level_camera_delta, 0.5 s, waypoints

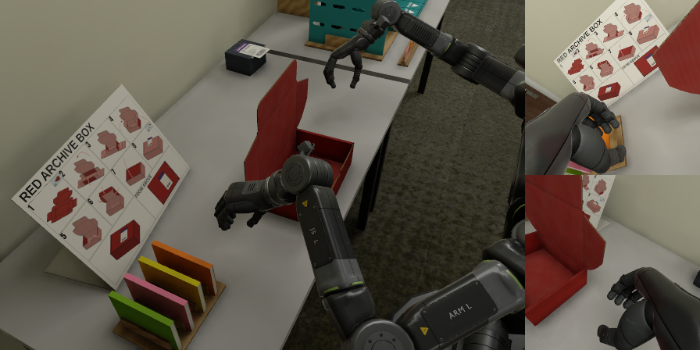R 211 699 1103, -4 91 -42, -100 0 9, 40, tips 15 20 124, 21 74 125, 4 74 125, -13 75 122, -28 77 110. L -69 708 605, -18 98 4, 94 19 -28, 26, tips 15 -26 124, 21 -67 126, 4 -67 125, -12 -68 122, -28 -70 109. Base. Camera 1647, -2 69 72, 100 3 0

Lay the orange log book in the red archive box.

R500500500500500500501t500500500i500500500m500500499r500499500l500500500 L450497478504434507501t500500500i500501499m500501500r500500500l500500500 B500500500
